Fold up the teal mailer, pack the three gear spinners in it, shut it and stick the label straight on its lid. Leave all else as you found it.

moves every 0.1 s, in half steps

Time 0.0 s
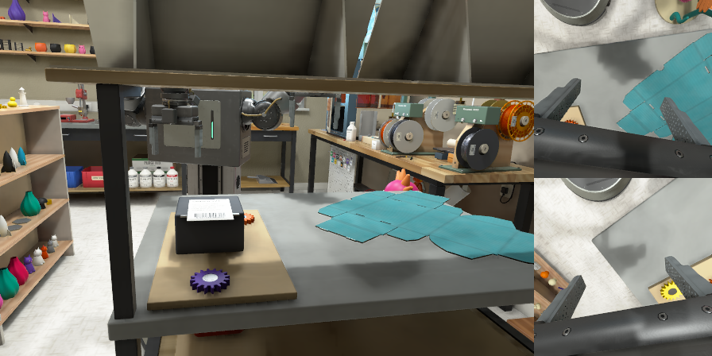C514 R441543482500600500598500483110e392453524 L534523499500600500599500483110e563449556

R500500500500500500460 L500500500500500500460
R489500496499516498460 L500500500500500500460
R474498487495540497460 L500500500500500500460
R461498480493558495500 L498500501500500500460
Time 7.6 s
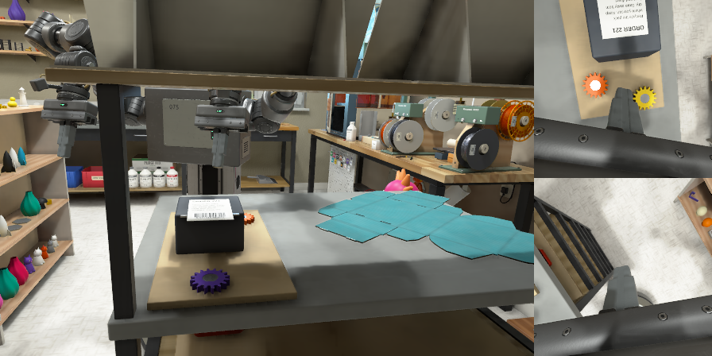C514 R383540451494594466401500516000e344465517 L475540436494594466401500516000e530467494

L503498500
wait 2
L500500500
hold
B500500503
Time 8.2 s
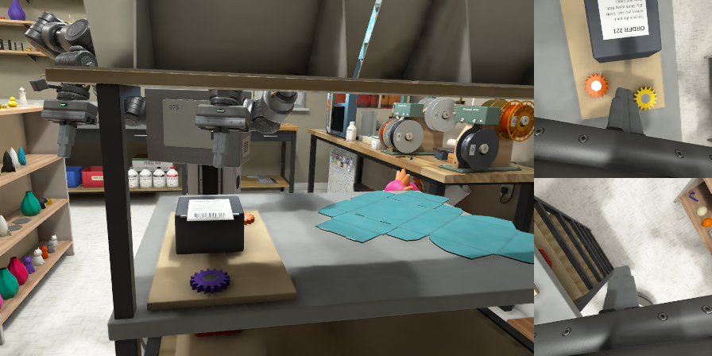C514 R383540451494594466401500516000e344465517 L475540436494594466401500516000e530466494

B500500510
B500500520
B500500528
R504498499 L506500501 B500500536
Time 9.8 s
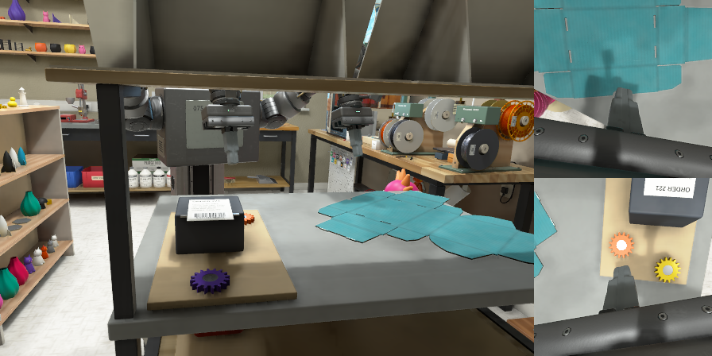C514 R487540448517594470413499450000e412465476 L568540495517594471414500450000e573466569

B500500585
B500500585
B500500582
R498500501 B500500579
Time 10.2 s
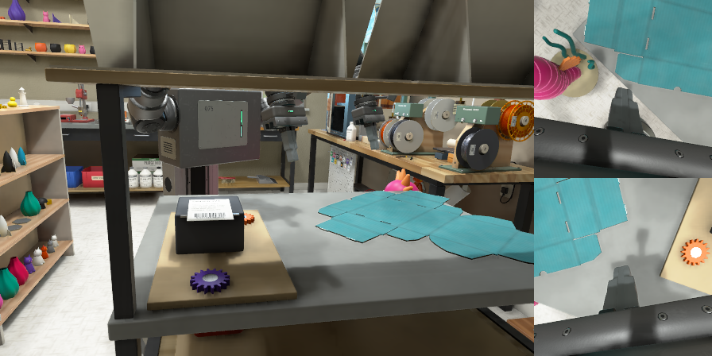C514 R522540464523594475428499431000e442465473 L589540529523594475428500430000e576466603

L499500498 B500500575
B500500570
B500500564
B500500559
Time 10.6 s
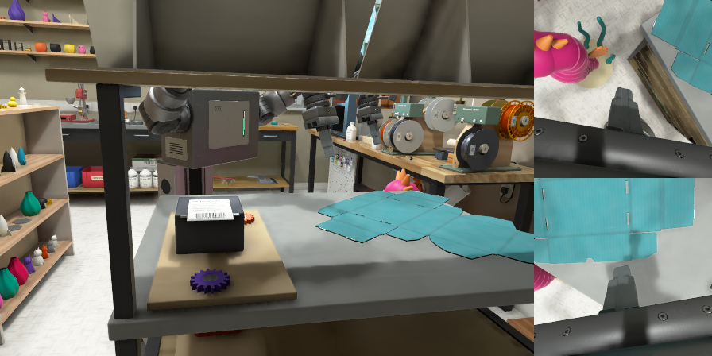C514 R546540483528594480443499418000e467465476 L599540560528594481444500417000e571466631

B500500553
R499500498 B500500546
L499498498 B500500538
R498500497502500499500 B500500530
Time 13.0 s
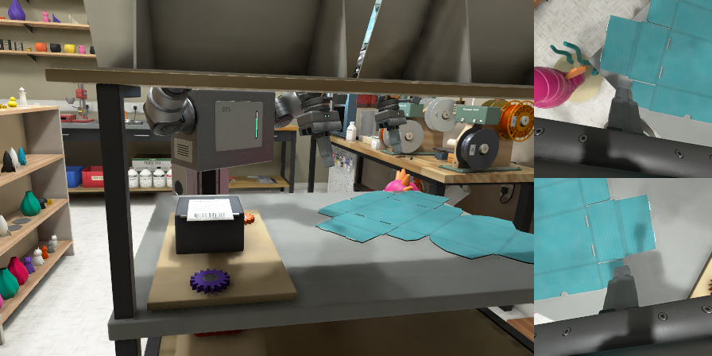C514 R539545456525594476430500428000e463466461 L604545523524594476430500429000e590467600

R493606495 L495606491500502500500
R495606494500502500500 L497606487
R493606495 L496604488e520554471
R492598496500502500500 L493596491e515550470
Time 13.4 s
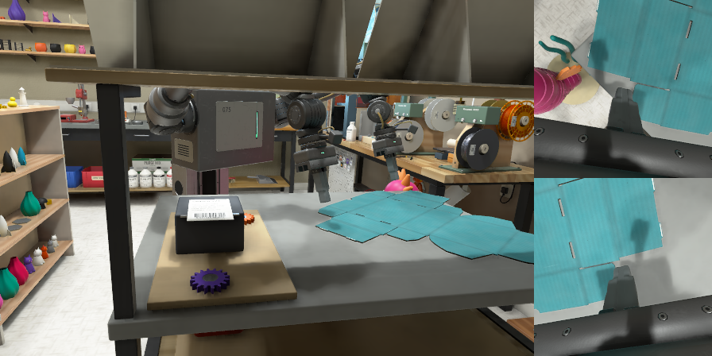C514 R538566455524594476429500429000e466479455 L604566520524594476429500429000e595479595

R494570499 L492568493
R500540503 L493540495500502500500
R509512508 L493514491
R507506512 L486506488
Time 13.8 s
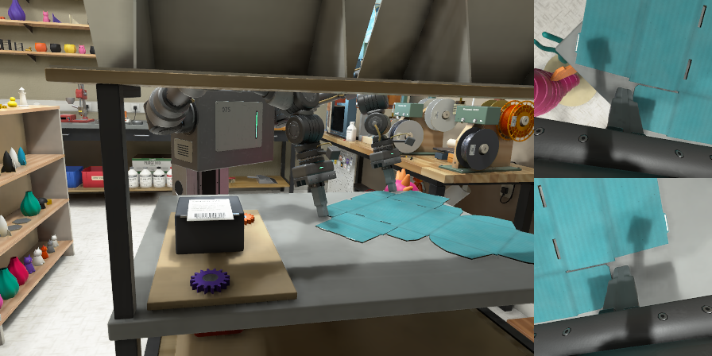C514 R538573455524594475429500430000e468484453 L602573519525594476429501429000e596484591

R487506510 L466506486
R461506506e470490485 L446506484
R438508499503502500500 L432506485500502503500
R424508494 L423506484500504503500
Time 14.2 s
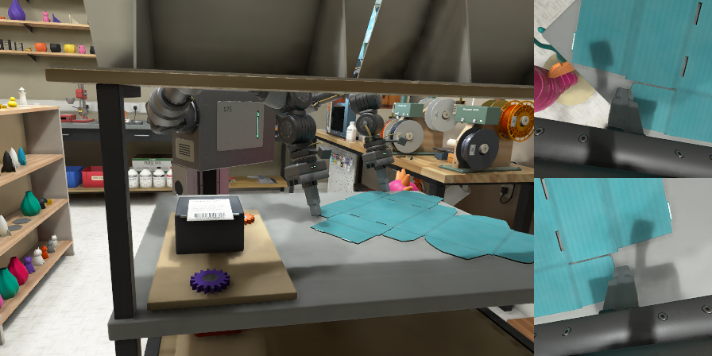C514 R532573456525593475428501430000e464483451 L595573518526593476429501429000e594482588

R421508491 L419506482
R420508490501502504500 L420506480501506504500
R424508491 L424506481
R431508494501502504500 L428506483499504506500
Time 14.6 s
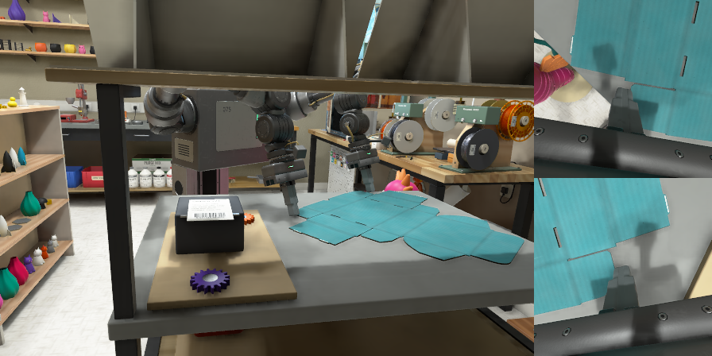C514 R518573455526593475428501431000e453482447 L583573516526593476428502431000e591481581

R452508495501502504500 L447506488
R473508496 L469506494
R487508493 L489506499
R488508492 L500508503
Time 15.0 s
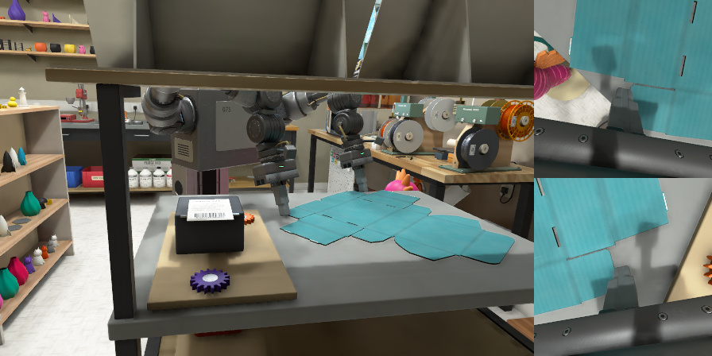C514 R514573455525594475427501431000e449482445 L578573515525594475427501431000e589481579

hold
R488508492
hold
hold
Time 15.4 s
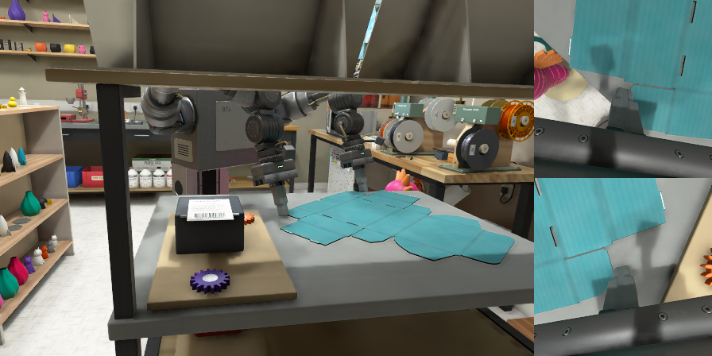C514 R513573454525594475427501431000e448482445 L578573515524594474427500432000e590481580

R511508481500494503500 L500506503503494500500
R527506473500488503500 L500504503503488500500
R531506478 L497504500501490502500
R522506493 L495504494501494502500
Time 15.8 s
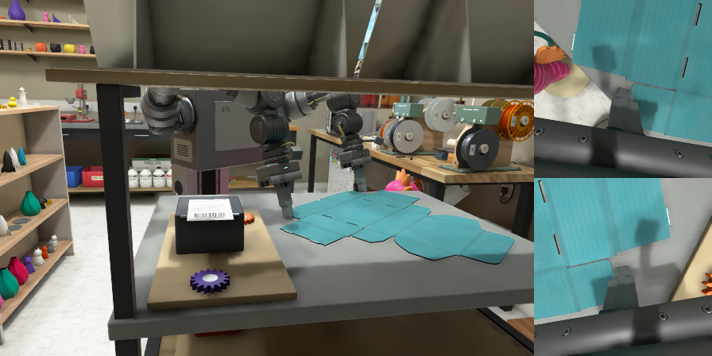C514 R516573451525594477431500428000e449483445 L578573516525594476431500427000e589481579

R514506502500498500500 L495504491
R510504503 L495502491e493494491
R508496501e501490504 L495496491
R508488501 L495486491
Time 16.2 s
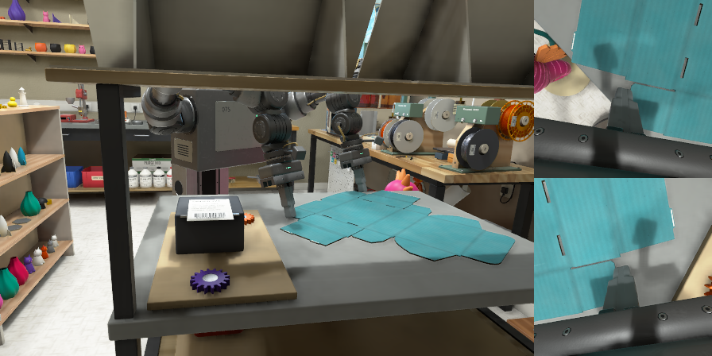C514 R517573451524594476431499427000e450483445 L578572515526594477432501427000e588480577

R509478505 L494476492
R510468513 L491468492
R511464517 L486466488
R515466519 L482466484
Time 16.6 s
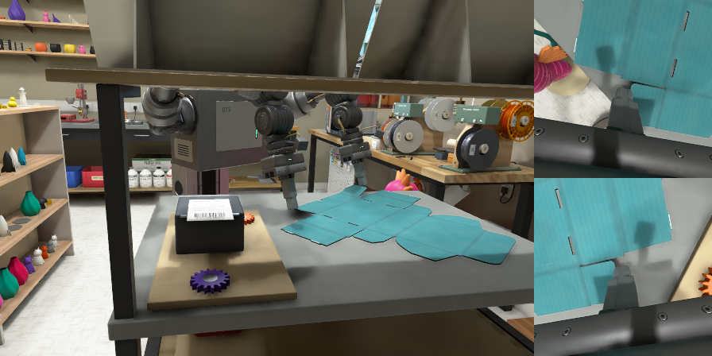C514 R519567452524594476431499427000e450479447 L577567514526594477432501427000e586476578

R519470521 L481470479
R524472524 L477474475
R529480530 L473482470
R533490535 L468488464
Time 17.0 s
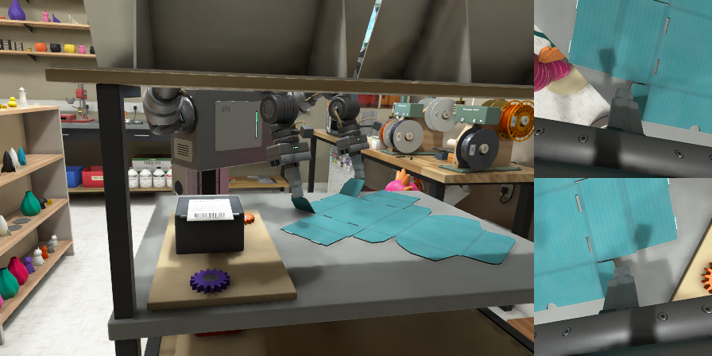C514 R522561457525594476431500427000e453475450 L573561510526594477432501427000e583473576

R537498540 L462498459
R537498534 L468498459
R536502538 L464502462e470498460
R534510542 L463510463e469502458
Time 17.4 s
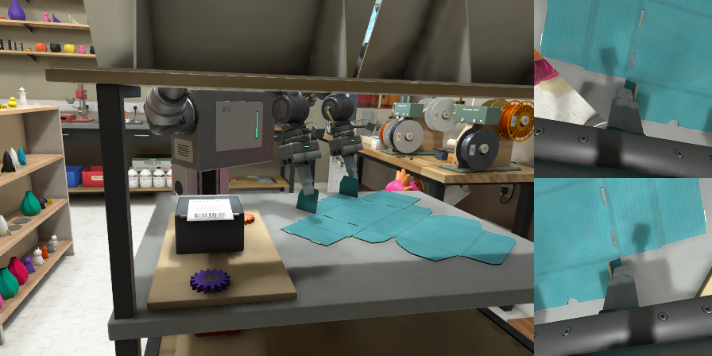C514 R530562464525594477431500427000e461475454 L566561502525594477432500427000e578473568

R532522536 L467522465
R529532530 L472534468
R522538521e534516514 L483538478
R514538514 L487538487
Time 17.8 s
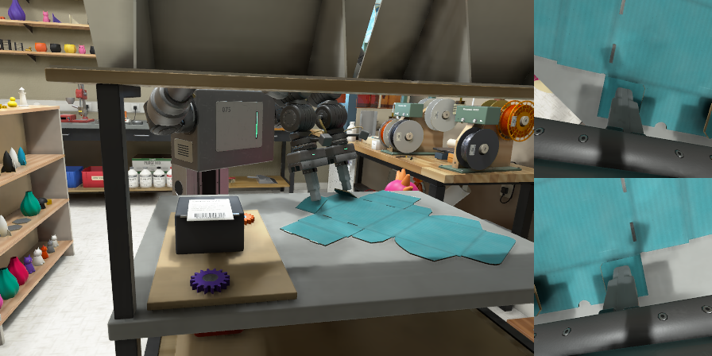C514 R535568470525594477431500427000e469478458 L561568497525594477432500427000e573476560

R506526508 L493526495
R501510502
R495482494 L505482506
R485458484 L514456514
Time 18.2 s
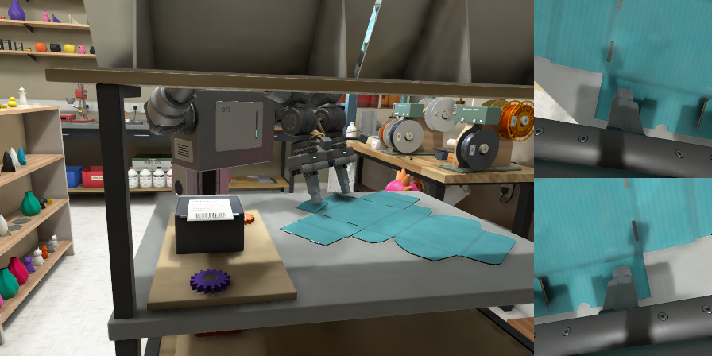C514 R535568469525594477431500427000e470479458 L561568497525594477432500427000e573478559

R474444474 L524442527
R466446471498500497500 L529446536499500498500
R466458483487500487500 L516460536488500489500
R468472502477500477528 L497474531478500476528
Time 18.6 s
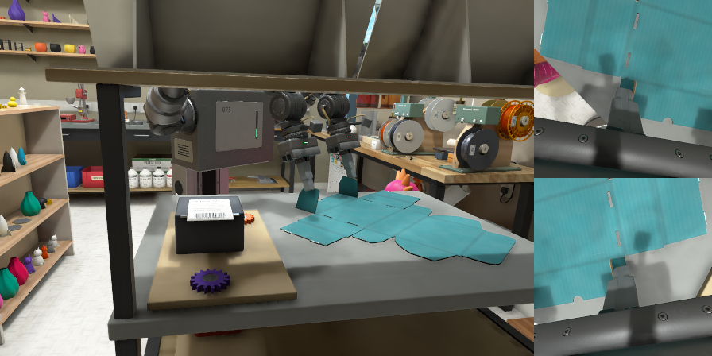C514 R529558465530591472432500427000e461473455 L565558503530591472432500427000e576471568

R468480515472500471500 L482480529472500468500e472464500
R470482517473500470500 L481480528473500470500e453456489
R482488509484500480500 L487486518482502481500e461466490
R492496503 Le479484493
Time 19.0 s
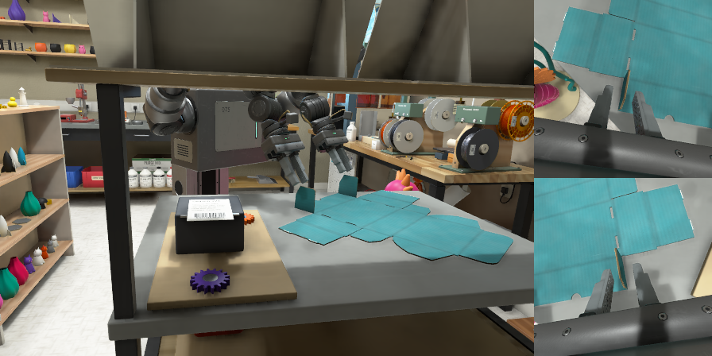C514 R524555468545579459432501427028e459468458 L562555508544579458431500428028e569464567

hold
R502502499498500501500
hold
hold
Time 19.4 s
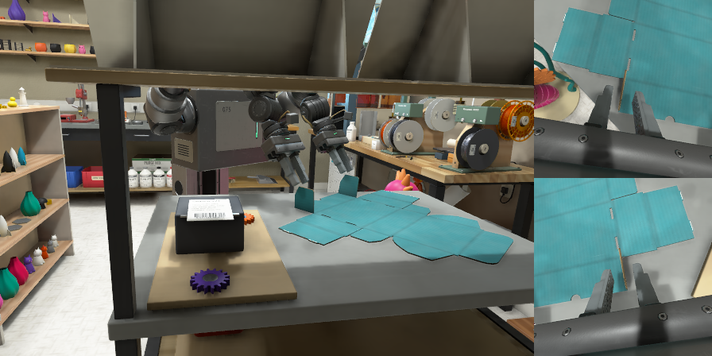C514 R524555468545579458432500427028e460468458 L562555508544580458431500428028e569463567

hold
hold
hold
R505514496495500494500 L505514496494498492500
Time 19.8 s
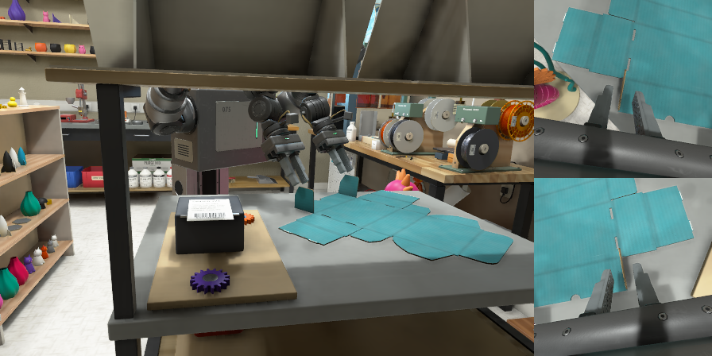C514 R524555468545579458432500427028e460468458 L562555508544579458431500427028e569463567

R508526491487500487500e535506518 L508526491487498487500e470508462
R516536485483502482500e552506530 L515536483482500481500e456512448
R522532480481502479472e558514531 L521532478481500479472e456518445
R520526487485500484500e549524520 L516526482485502484500
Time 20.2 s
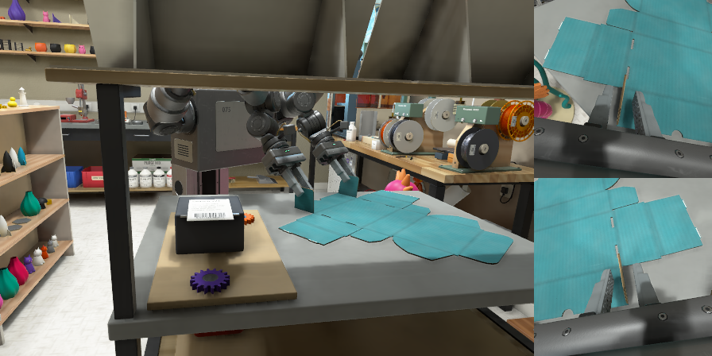C514 R527562464553568449431500428028e468470462 L565562505553568450432500427023e562466558

R515516493490498490500 L509516485491502489500
R510506497 L503506490496500495500
R507500499501500502500 L501500494502498503500
R504498492512502516500 L506500495514498514500
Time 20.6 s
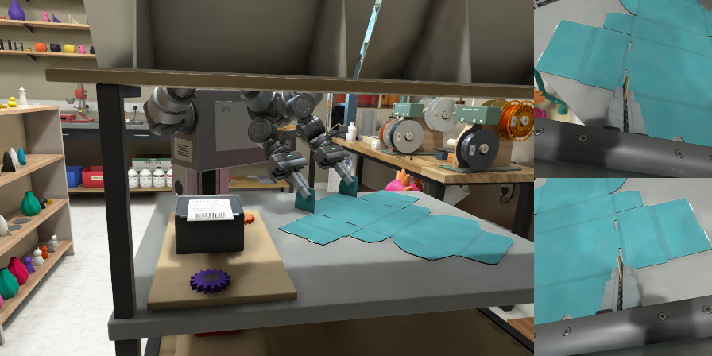C514 R529563464554566449431500427002e472473463 L566563502554567448431499427002e560469554

R508498488524502527500 L514498492526498526500
R513498484534500537500 L518498488536500535500
R516498482539500543500 L520500487541500542500
R518500481543500548500 L520502484545500546500
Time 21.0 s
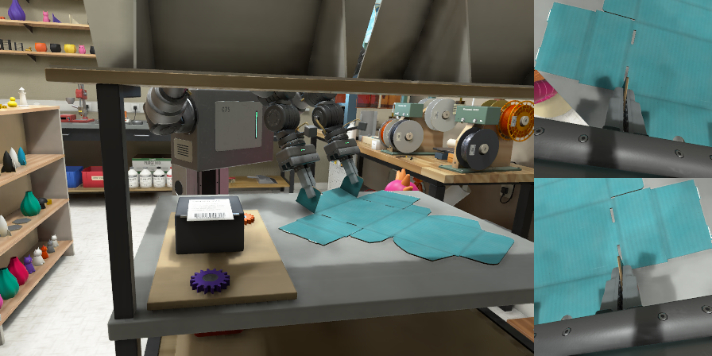C514 R532562461535588467431500427002e463473456 L568562500535587467431500427003e572469565

R518502481544500549500e522508508 L522506483546500548500e514520499
R518506481546500551500e549514523 L523510484547500549500
R516510482544500549500e574524538 L522514485547500549500
R515514483542500546500e591534553 L518518488545500546500
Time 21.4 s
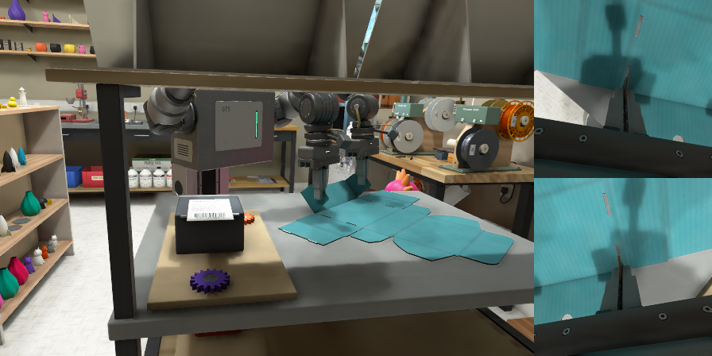C514 R535563458503600498431500427002e471476460 L572562497503600496431499427003e573474561

R513518482536500543500e607540576 L520522489540500540500
R515520483527500530500 L516524488530500528500
R516526485 L516530488514500512500
R516532485 L517536486
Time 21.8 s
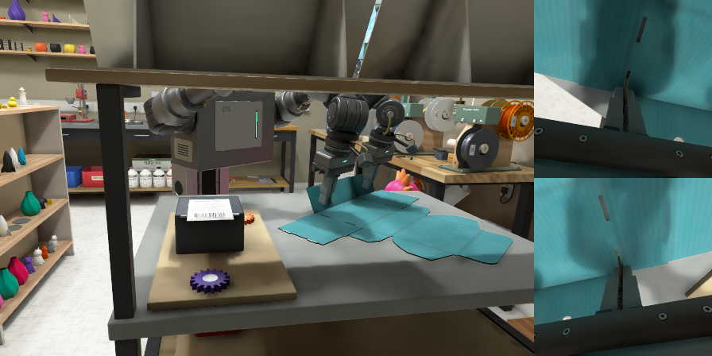C514 R538565456486598514431500428003e489484473 L574564494485598513432499427003e562483546

R518540481 L519544485
R518548481 L520552484
R516550482 L517552486
R511540488 L511544491
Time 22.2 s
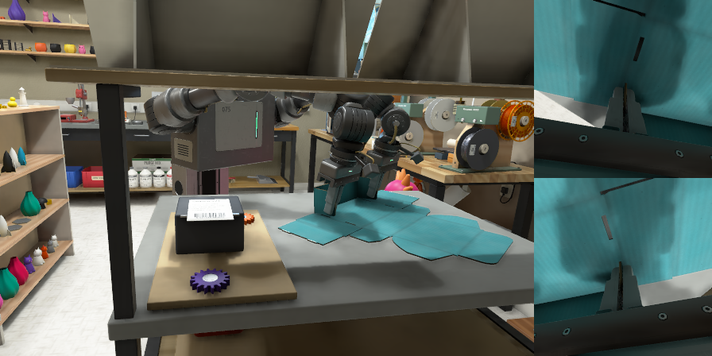C514 R541570453485598514431500428003e493489475 L577570491486598513432500427003e560489543

R505526493
R500512497499498498525 L503514500499502498525
R500502497 L501504502
R505488491495498494500 L508490497495502494500
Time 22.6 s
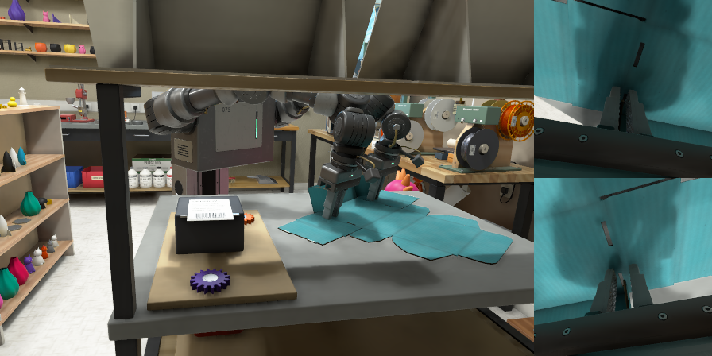C514 R541572452486598513431500427026e494491475 L578572491486598513432500427018e560490542

R513466482485500484500 L517470489486502486500
R524456463477500475500 L539458479477502477500
R536460433473500470500 L569460468472500471500
R539480408473500470472 L596480467472500471472e538500528
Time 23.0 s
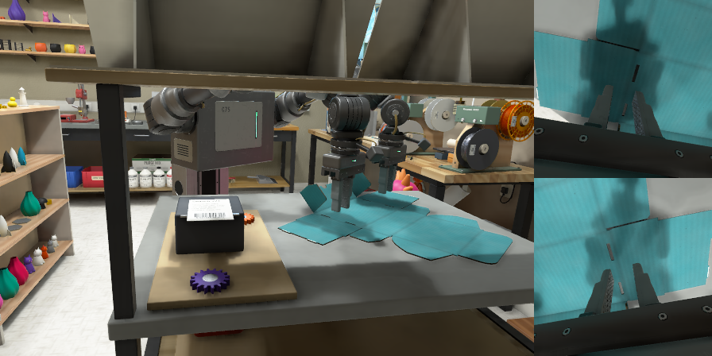C514 R546564443502600498431500427028e487485470 L588564487502600498431500427028e564484548

R531504391473500470500e463520447 L611502478472500471500e557520536
R517520387473500470500e449530433 L615520493473500470500
R506526385472500471500 L614526501473500470500
R501520412476500476500 L587518503478500476500
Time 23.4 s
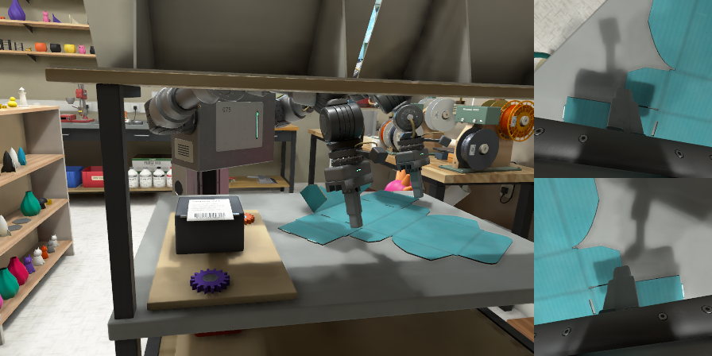C514 R549567420521596479431500428000e479489459 L610568485522596480431500427000e576488556

R498512453 L547510504487500487500
hold
hold
hold
hold
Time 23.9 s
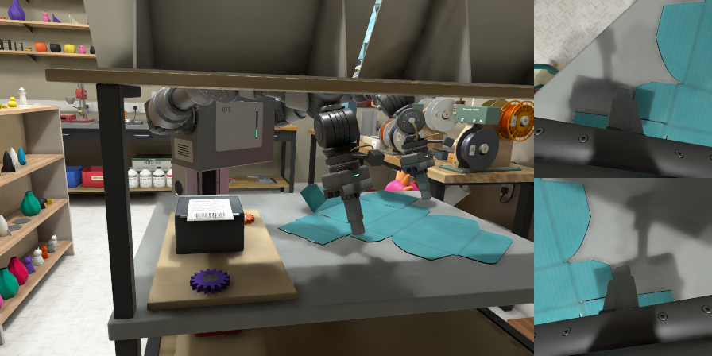C514 R549568417525594476431500428000e475490456 L614568485525594477431500427000e580489560

hold
R501516502 L496516498
R502528503 L493528495
R505530506 L491530492
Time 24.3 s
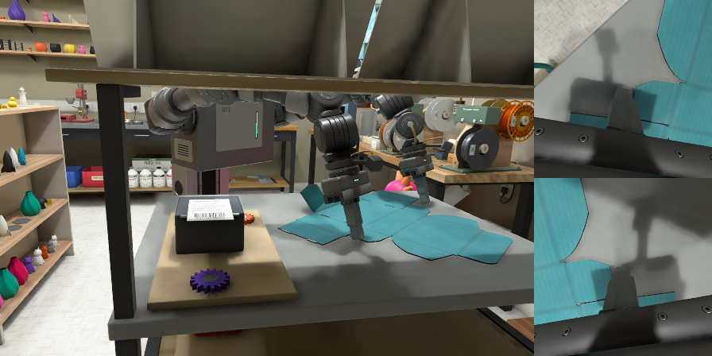C514 R550572418524594476431500428000e476492456 L613572485525594477431500427000e580490559

R506518508 L493518491
R507506509 L491508492
R509506511 L491504492
R510506510 L493504491
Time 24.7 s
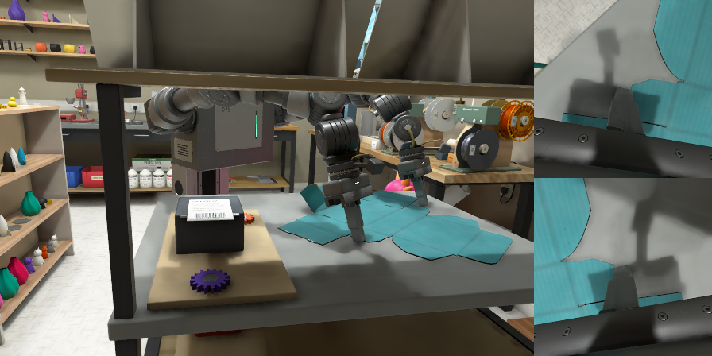C514 R551573419524594476431499428000e477493456 L612573483525594477431501427000e579492558

R508504507 L494502492
R507496505 L495496494
R508488507 L495486494
R509478508 L494476492
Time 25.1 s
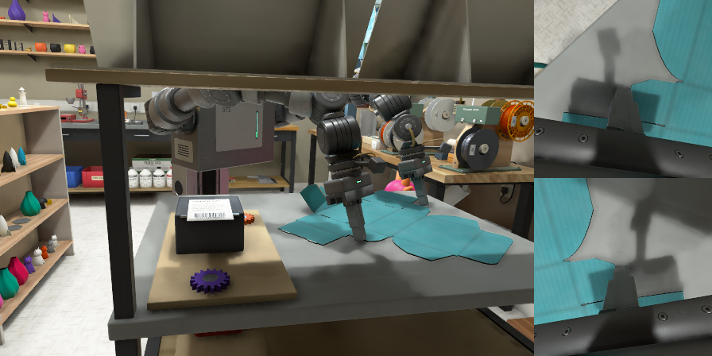C514 R551572419524594476431499428000e477493457 L612571483525594478432501427000e579491557

R507470512 L490470490
R512466516 L486468488
R518466519 L482468484
R520470522 L480468478
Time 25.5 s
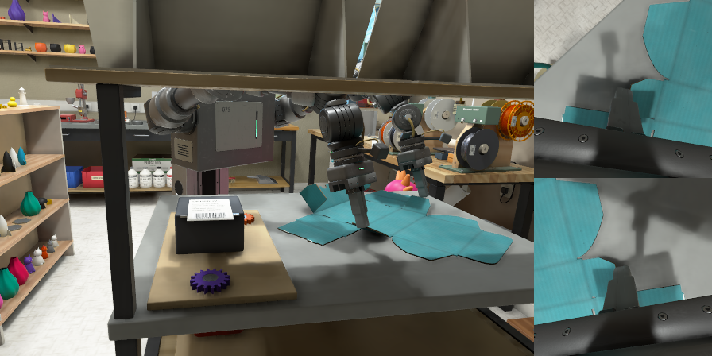C514 R553565421524594475431499428000e478489459 L610565481526594478432501427000e576488556

R524476527 L477474475
R528484532 L473484470
R533492535 L468492467
R538502541 L463500460
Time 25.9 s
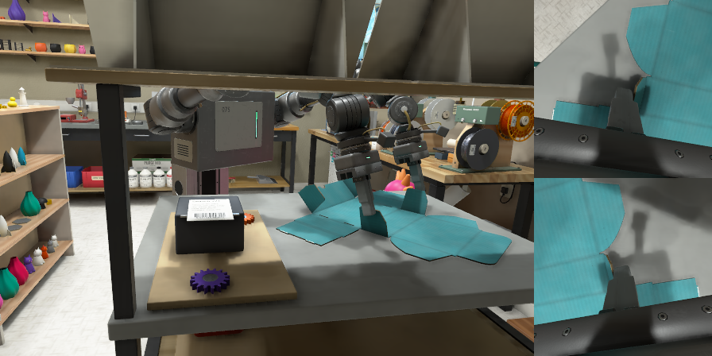C514 R558561427524594476431499428000e482487463 L604561476525594477431501427000e571487552

R537500534502500499500 L468500459
R536502538 L463502460
R534510539 L463510463
R532522536 L468524467
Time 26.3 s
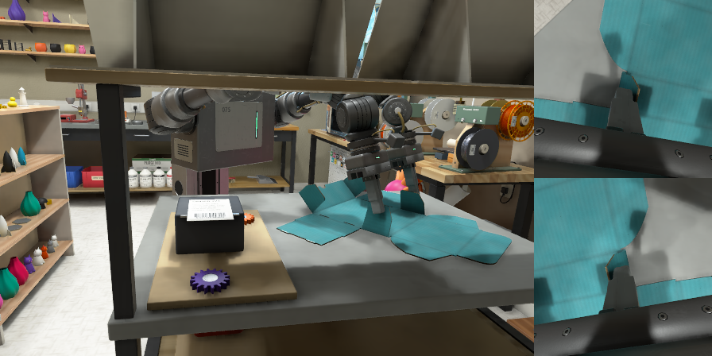C514 R565562434525594476431500428000e488489468 L597562468525594477431500427000e564489545

R529532530 L473534470
R522538521 L481538479
R514538514 L486536486
R507526505 L494526492
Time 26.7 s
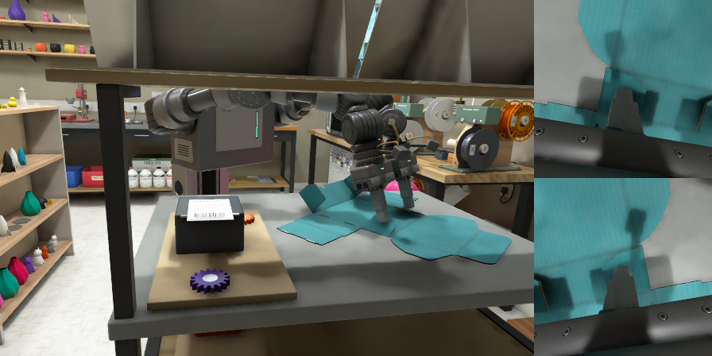C514 R569569438525594476431500428000e492494471 L594569464525594477431500427000e560495541

L498512497
R495482494 L507482505
R486456486 L515456516
R474442474 L525442528
